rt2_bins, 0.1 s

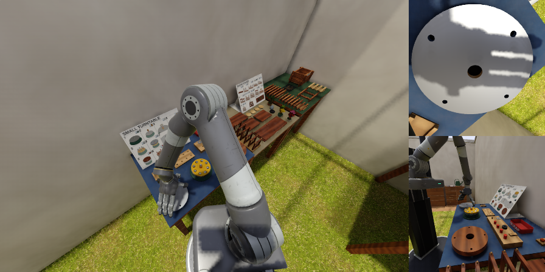R 310 314 857, -9 2 -100, -96 27 9, 152, tips 0 -115 160, 30 112 163, 0 110 164, -30 111 164. Base. Camera 18 150 1703, 66 -6 -75, -9 -100 0

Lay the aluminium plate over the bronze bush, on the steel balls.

0 128 128 121 128 128 128 0 128 129 128 128 126 130 128 128 128 128 128 128 128 128 128
